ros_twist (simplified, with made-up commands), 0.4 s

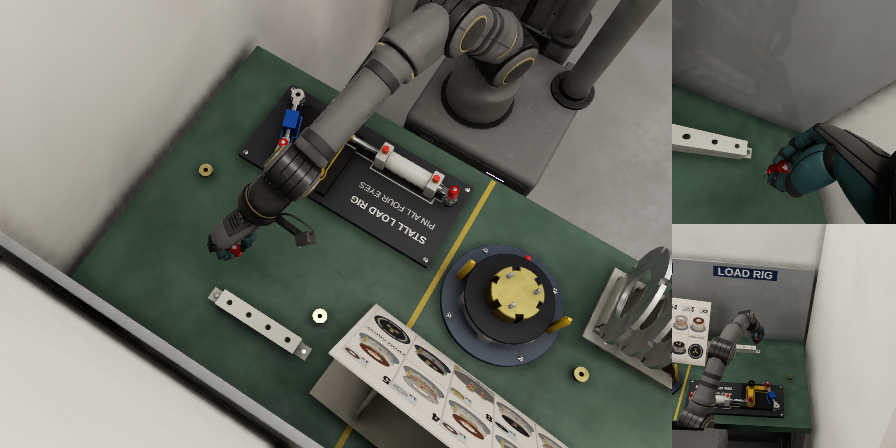R 609 -192 122, 1 0 -100, 81 -59 0, 8, tips 13 29 104, 18 50 106, 3 49 106. Base. Camera 790 63 1066, -30 -14 -94, -53 85 4

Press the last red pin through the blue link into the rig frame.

twist: {linear: {x: -0.221, y: -0.065, z: 0.003}, angular: {x: -0.01, y: 0.01, z: -0.69}}
gripper: {position: 0.000}
thumb: {thumb_x: 0.001, thumb_y: 0.010, thumb_z: -0.004}
index: {index_x: 0.000, index_y: -0.005, index_z: -0.001}
middle: {middle_x: -0.001, middle_y: -0.003, middle_z: -0.002}
cmd_vel: {linear: {x: 0.000, y: 0.000}, angular: {z: 0.000}}
